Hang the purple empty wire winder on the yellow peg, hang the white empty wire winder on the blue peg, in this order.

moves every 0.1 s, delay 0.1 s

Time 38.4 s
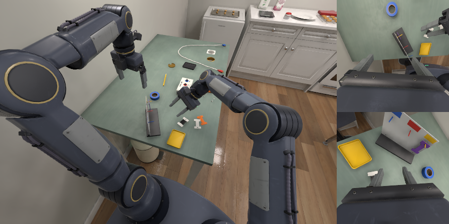C551 R506639363440579490440463571054e560569296 L461595366500600500588500453110e441536290

R523499488509488487500
R522499488508488487500
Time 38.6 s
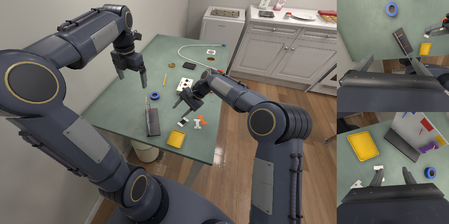C551 R512639361448585492431464563054e560565293 L461595366500600500588500453110e441536290

R522500487508487488500
R523500487507487488500e494485487
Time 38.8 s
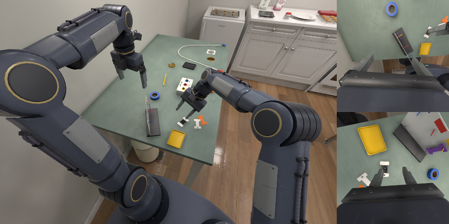C551 R516639359457590493423467554054e559561290 L461595366500600500588500453110e441536290

R523500488506487487500
R522500488506487487500
